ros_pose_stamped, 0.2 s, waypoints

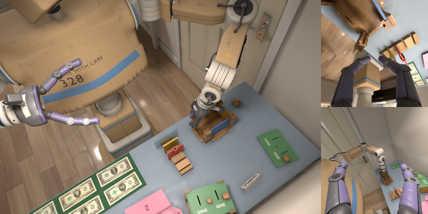R 280 -30 1349, 15 98 -14, 89 -20 -41, 126, tips 0 -74 146, 0 74 147. L 300 264 923, -18 -24 -95, 81 -59 0, 18, tips 0 18 146, 0 -17 147. Base. Camera 656 15 1770, -49 17 -86, 50 86 -11
right_pose: {position: {x: 0.2796, y: -0.0300, z: 1.3491}, orientation: {x: -0.663, y: -0.361, z: -0.397, w: 0.522}}
right_gripper: {position: 0.1261}
right_thumb: {thumb_x: 0.0000, thumb_y: -0.0744, thumb_z: 0.1461}
right_index: {index_x: 0.0000, index_y: 0.0736, index_z: 0.1467}
left_pose: {position: {x: 0.2997, y: 0.2637, z: 0.9233}, orientation: {x: 0.881, y: 0.448, z: -0.136, w: 0.068}}
left_gripper: {position: 0.0179}
left_thumb: {thumb_x: 0.0000, thumb_y: 0.0176, thumb_z: 0.1457}
left_index: {index_x: 0.0000, index_y: -0.0169, index_z: 0.1466}
base: {forward: 0.0000, left: 0.0000, turn_left: 0.000}

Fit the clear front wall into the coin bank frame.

right_pose: {position: {x: 0.2797, y: -0.0301, z: 1.3492}, orientation: {x: -0.663, y: -0.361, z: -0.398, w: 0.521}}
left_pose: {position: {x: 0.2927, y: 0.2154, z: 0.9220}, orientation: {x: 0.813, y: 0.562, z: -0.127, w: 0.085}}
left_gripper: {position: 0.0182}
left_index: {index_x: 0.0000, index_y: -0.0173, index_z: 0.1465}
